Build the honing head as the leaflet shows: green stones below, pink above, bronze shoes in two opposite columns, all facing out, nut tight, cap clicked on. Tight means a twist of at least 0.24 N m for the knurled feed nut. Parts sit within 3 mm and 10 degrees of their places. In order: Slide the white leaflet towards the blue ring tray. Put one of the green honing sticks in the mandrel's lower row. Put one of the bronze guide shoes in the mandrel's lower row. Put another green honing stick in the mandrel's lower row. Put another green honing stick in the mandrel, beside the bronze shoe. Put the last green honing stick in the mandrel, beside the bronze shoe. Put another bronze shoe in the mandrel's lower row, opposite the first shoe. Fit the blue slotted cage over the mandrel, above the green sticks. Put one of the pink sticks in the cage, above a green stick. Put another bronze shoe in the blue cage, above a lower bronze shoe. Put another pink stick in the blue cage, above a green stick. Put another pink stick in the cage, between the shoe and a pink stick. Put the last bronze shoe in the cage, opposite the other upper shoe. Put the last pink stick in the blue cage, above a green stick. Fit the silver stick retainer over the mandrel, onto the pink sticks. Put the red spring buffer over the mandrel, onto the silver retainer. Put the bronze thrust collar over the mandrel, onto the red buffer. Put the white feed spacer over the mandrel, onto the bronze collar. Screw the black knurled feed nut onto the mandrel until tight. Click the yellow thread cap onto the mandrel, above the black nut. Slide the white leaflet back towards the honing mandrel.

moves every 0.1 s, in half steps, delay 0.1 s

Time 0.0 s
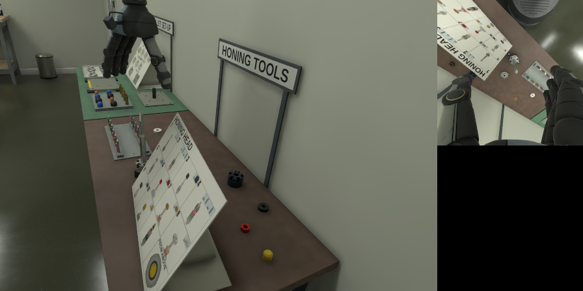C529 R446551438499600500411499545152t500408676i530590678m500590678r470590678e375425367

hold
R503500497500504500500t500503500i500497500m500497500r500497500
R509500493499512497500t500507500i500493500m500493500r500493500
R520500489498526495500t500510500i500490500m500490500r500490500
R531498482494540493500t500510499i500490499m500490499r500490499
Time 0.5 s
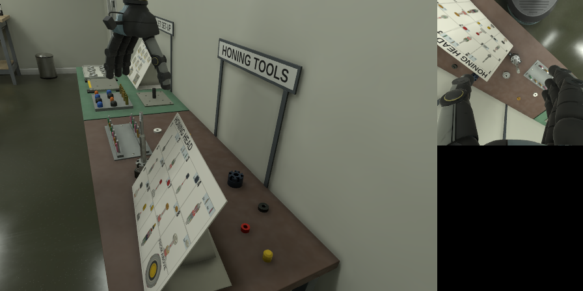C529 R447551437500600500414501551149t500413677i530585679m500585679r470585679e375425367

R540498477492548493500t500509499i500490499m500490499r500490499
R543502474493552491500t500508500i500490500m500490500r500490500
R543502474491556490500t500507500i500489500m500489500r500489500
R545500475490556492500t500507500i500489500m500489500r500489500
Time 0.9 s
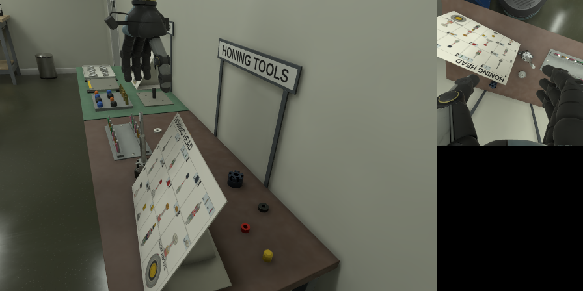C529 R456551432505600493439508579125t500423676i530572678m500572678r470572678e376426369

R545502475490556494500t500507500i500488500m500488500r500488500
R545504473487556495500t500507499i500489500m500489500r500489500
R545506473486554497500t500508499i500489500m500489500r500489500
R545508475488554497500t500509499i500489500m500489500r500489500
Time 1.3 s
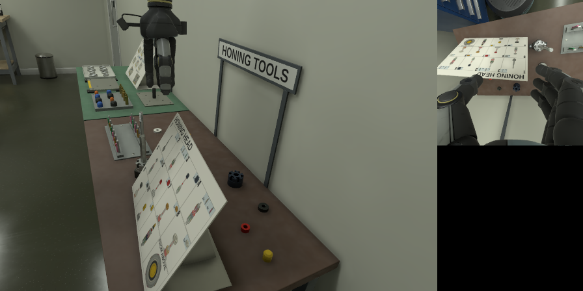C529 R465552426504598483478518596103t500431676i530558678m500558678r470558678e381429374

R545508473487556499500t500510500i500488500m500488500r500488500
R545508473487556499500t500510500i500488500m500488500r500488500
R545510473488554502500t500511500i500488500m500488500r500488500
R545512473488554502500t500510500i500488500m500488500r500488500
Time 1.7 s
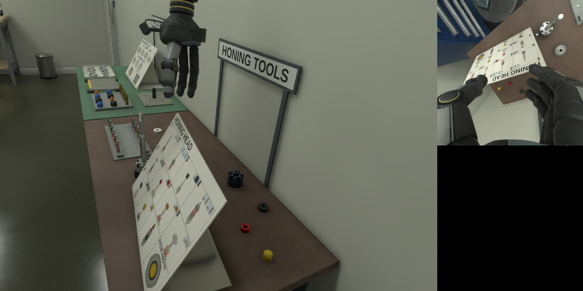C529 R475553420495596474519527594079t500442676i530544678m500544678r470544678e390435381

R546514471488556504500t500510500i500488500m500488500r500488500
R544516472489556506500t500511500i500495500m500495500r500495500
R543520470491554507500t500512500i500495500m500495500r500495500
R541522467491554507500t500512500
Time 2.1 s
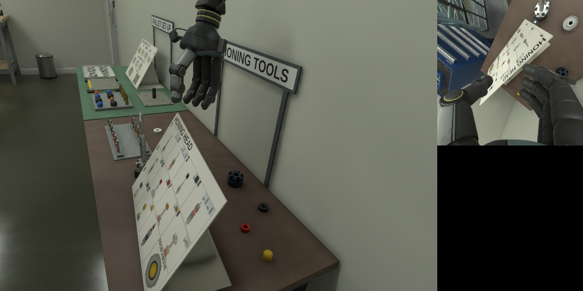C529 R485556414479593471555536576057t500453676i530533678m500533678r470533678e402445387

R541526467493556508500t500512500
R539532468493556508500t500502500i500498500m500498500r500498500
R531536467494550509500t500508498i500495499m500495499r500495499
R518540473496542509500t500502500i500499500m500499500r500499500
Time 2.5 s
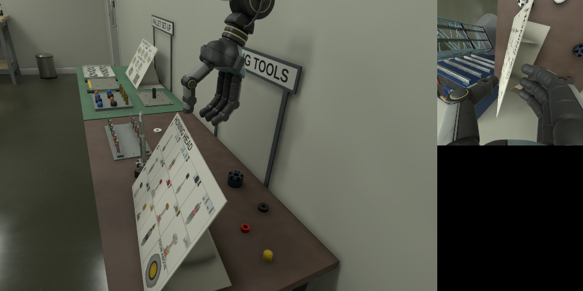C529 R492561408464590477576543549044t500463676i530531678m500531678r470531678e416457388

R506538479498528506500t500503500
R496532488499514502500t500508499i500498500m500498500r500498500
R494520493500506500500t500501500i500502500m500502500r500502500
hold
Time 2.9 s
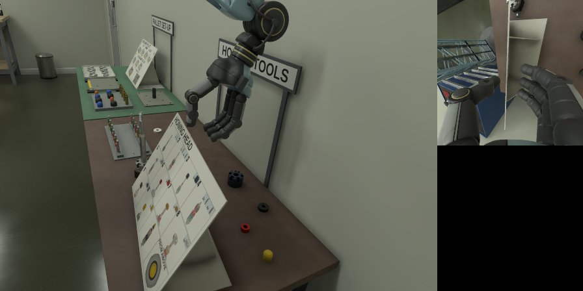C529 R494570404455588484583547529036t500469675i530528678m500528678r470528678e422463387

Rt500498501
hold
hold
hold
R491508496
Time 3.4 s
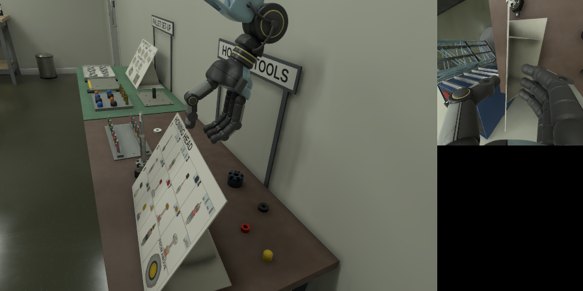C529 R494570403456588484583547529040t500467676i530531678m500531678r470531678e423463386

R481518494t500502500i500499500m500499500r500499500
R477526493t500505500i500496500m500496500r500496500
R475532492
R477534493t500505500i500496500m500496500r500496500
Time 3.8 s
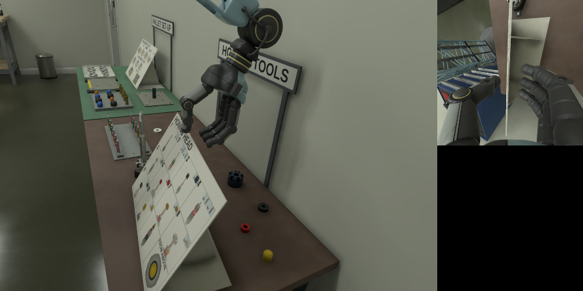C529 R491574402456588484583547529037t500469676i530530678m500530678r470530678e421462386

R479532494t500505500i500496500m500496500r500496500
R483528495500498500500t500505500i500496500m500496500r500496500
R489522495t500505500i500496500m500496500r500496500
R494512498t500505500i500496500m500496500r500496500
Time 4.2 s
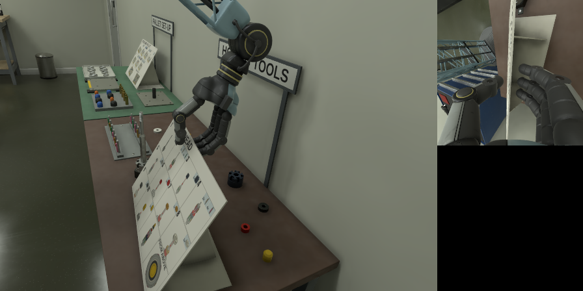C529 R486581401456588484583547530027t500475676i530525678m500525678r470525678e421461387

Rt500505500i500496500m500496500r500496500
Rt500505500i500496500m500496500r500496500
Rt500505500i500496500m500496500r500496500
Rt500505500i500496500m500496500r500496500
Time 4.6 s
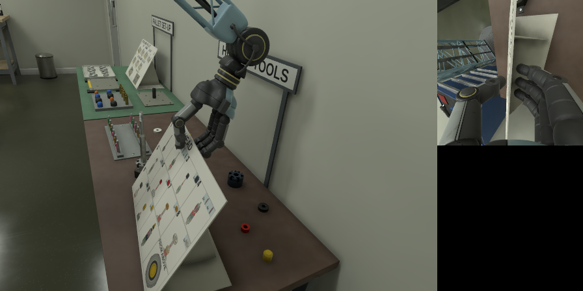C529 R486582400456588484583547530018t500479676i530521678m500521678r470521678e421461387

Rt500505500i500496500m500496500r500496500
Rt500505500i500496500m500496500r500496500
Rt500505500i500496500m500496500r500496500
Rt500499500i500496500m500496500r500496500
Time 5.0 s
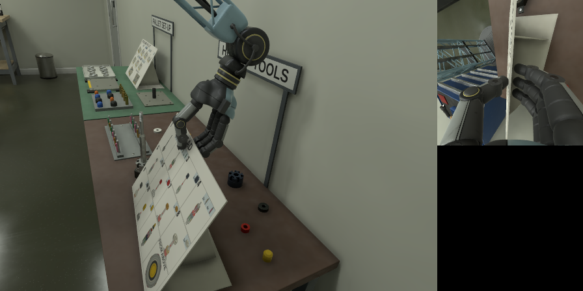C529 R486582400456588484583547530007t500485676i530516678m500516678r470516678e421461387

Rt500499500i500496500m500496500r500496500
Ri500496500m500496500r500496500
Ri500495500m500495500r500495500
R498500499t500501500i500499500m500499500r500499500
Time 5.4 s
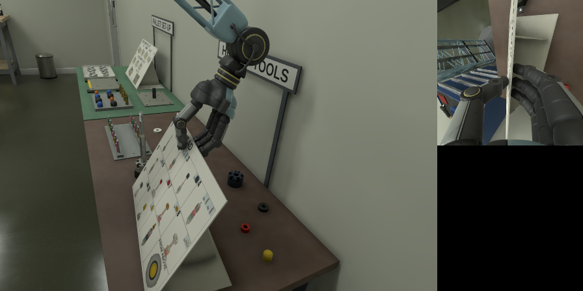C529 R486582400456588484583547530003t500485676i530511678m500511678r470511678e421461387

Rt500506498i500499499m500499499r500499499
Rt500512495i500497498m500497498r500497498
Rt500515493i500494497m500494497r500494497
Rt500513494
Ri500493497m500493497r500493497
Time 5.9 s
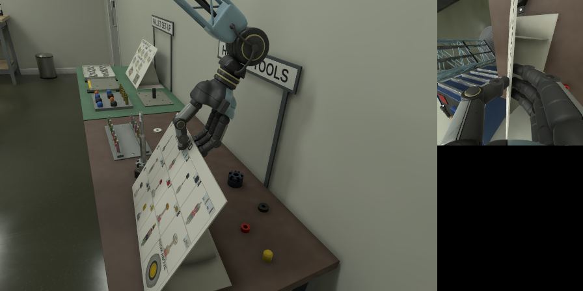C529 R485583400456588484583547530000t500488675i530510677m500510677r470510677e421461387

R503496493
R506496485
R508496480
R507496477
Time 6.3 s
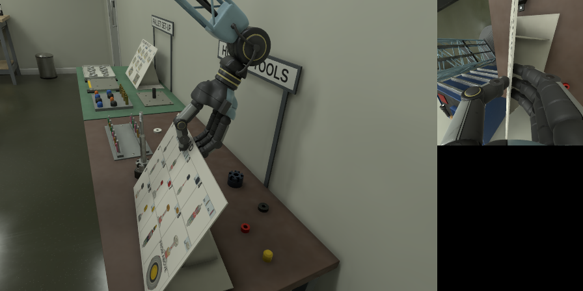C529 R486582398456588484583547530000t500488675i530510677m500509677r470509677e421461386

R508496475
R508496475
R507498477
R508498481
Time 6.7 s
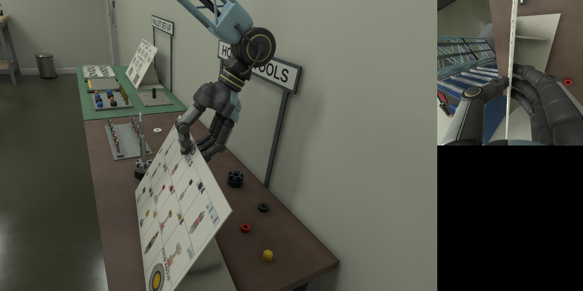C529 R488582393456588484583547530000t500488675i530510677m500509677r470509677e422461384

R505498487
hold
hold
hold
R501498487500498500500
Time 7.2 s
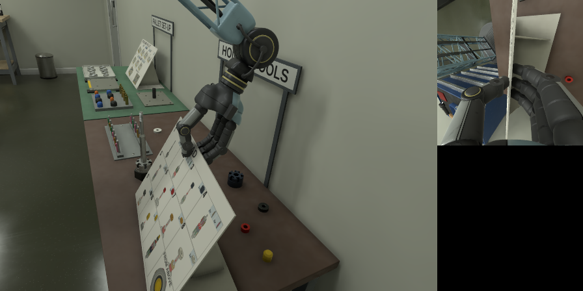C529 R489582391456588484583547530000t500488675i530509677m500509677r470509677e422461383

R503498471
R504498454500496500500
R504498443500492500500
R503498439500492500500
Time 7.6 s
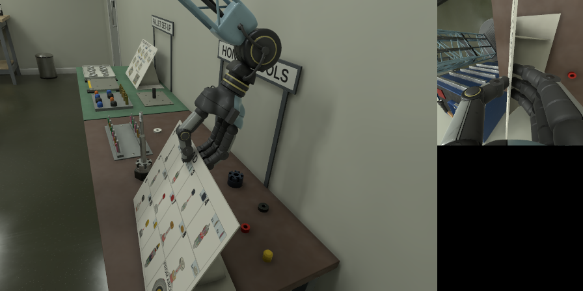C529 R490582385456588483583547531000t500488675i530510677m500509677r470509677e423460380

R504498437500492500500
R505498439499492502500
R503498445499494502500
R503500450500494500500
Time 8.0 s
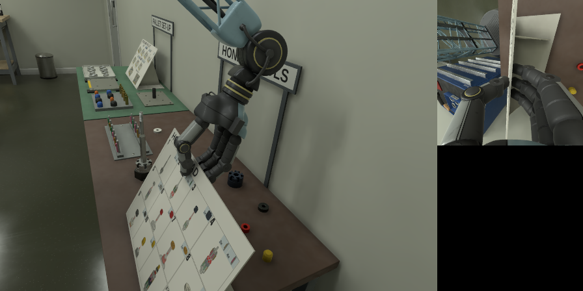C529 R491582370457588481580547537000t500488675i530510677m500509677r470509677e423459375

R503500456
R504502465498496499500
R502502475
R501502487
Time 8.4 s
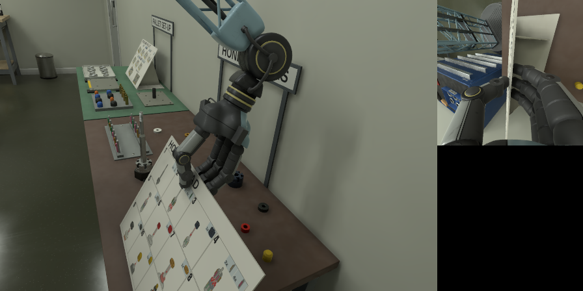C529 R491582361458588479579547539000t500488675i530509677m500509677r470509677e424458372

R500498496500498500500
hold
hold
R500500500t500509496i500495498m500495498r500495498
R500500500t500503499i500498500m500498500r500498500
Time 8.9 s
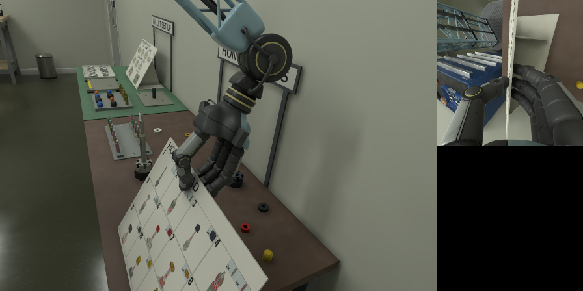C529 R491582360458588479579547540000t500488675i530509677m500509677r470509677e424458371

Rt500499500i500501500m500501500r500501500
hold
Rt500499500m500501500r500501500
Ri500501500m500501500r500501500
Rt500497500i500503500m500503500r500503500
Rt500492500i500507500m500507500r500507500
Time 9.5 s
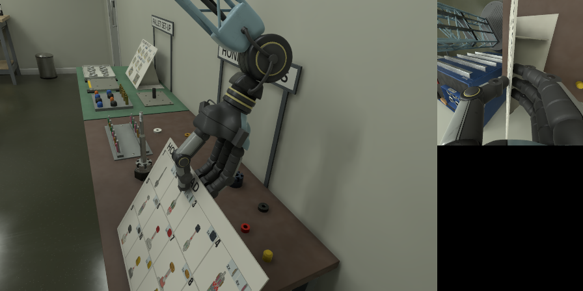C529 R491582360458588479579547540002t500486676i530511678m500511678r470511678e424458371

Rt500489500i500511500m500510500r500511500
Rt500489500i500512500m500512500r500512500
hold
hold
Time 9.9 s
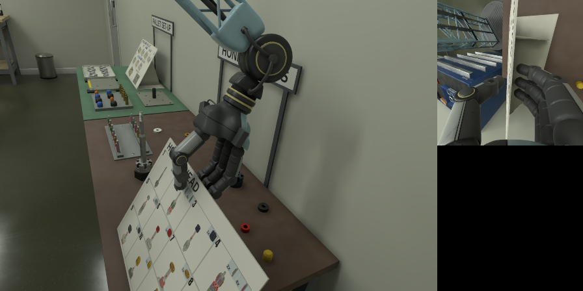C529 R491582360458588479579547540023t500475676i530523678m500522678r470522678e424458371

hold
Rt500499500
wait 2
R500498500
R504490502
R509480506
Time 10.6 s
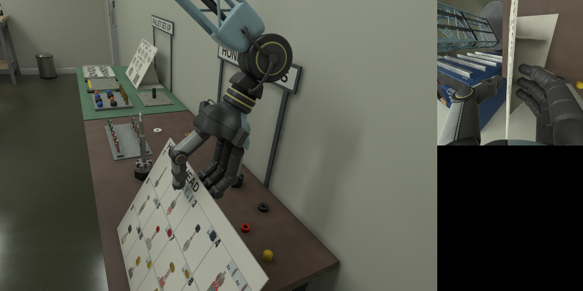C529 R492582360458588479579547540029t500473676i530525678m500525678r470525678e424458371

R516468509
R520458510
R521452511
R521452511
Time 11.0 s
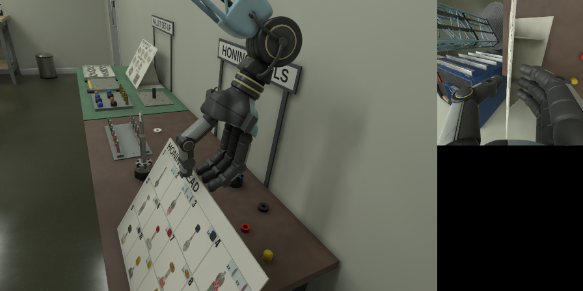C529 R495574362458588479579547540030t500473676i530525678m500525678r470525678e423458371

R518462509
R512474507
R506486502
R502496501
